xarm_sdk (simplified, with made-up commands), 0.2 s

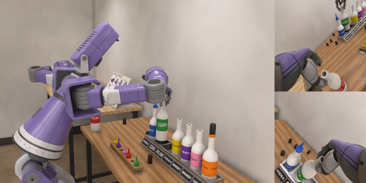R 579 -46 304, 0 0 -100, 96 26 -1, 19, tips 15 27 124, 23 62 126, 5 62 126, -10 43 55. L 300 444 283, 0 0 -100, -97 26 0, 55, tips 15 -12 125, 23 -82 125, 7 -82 126, -10 -40 66. Base. Camera -204 -1298 703, 43 88 -22, 90 -43 2
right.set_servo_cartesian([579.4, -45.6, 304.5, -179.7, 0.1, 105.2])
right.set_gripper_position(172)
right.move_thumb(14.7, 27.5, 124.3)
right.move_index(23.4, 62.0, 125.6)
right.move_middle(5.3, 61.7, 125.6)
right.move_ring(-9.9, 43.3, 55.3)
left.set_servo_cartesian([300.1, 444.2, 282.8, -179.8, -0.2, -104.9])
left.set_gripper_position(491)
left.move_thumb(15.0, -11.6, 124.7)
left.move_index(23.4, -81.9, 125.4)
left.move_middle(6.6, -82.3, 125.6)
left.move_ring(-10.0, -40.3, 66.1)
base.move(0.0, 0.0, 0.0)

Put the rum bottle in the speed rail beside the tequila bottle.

right.set_servo_cartesian([581.3, -42.4, 305.3, -180.0, 0.1, 105.3])
right.set_gripper_position(41)
right.move_thumb(15.7, 47.4, 118.4)
right.move_index(21.7, 51.4, 121.9)
right.move_middle(5.3, 52.1, 121.5)
right.move_ring(-9.8, 43.4, 55.2)
left.set_servo_cartesian([298.8, 447.2, 281.6, -179.8, -0.1, -104.7])
left.set_gripper_position(495)
left.move_thumb(15.1, -11.3, 124.7)
left.move_index(23.4, -82.1, 125.5)
left.move_middle(6.6, -82.4, 125.6)
left.move_ring(-10.0, -40.3, 66.2)
base.move(0.1, -0.1, 0.0)
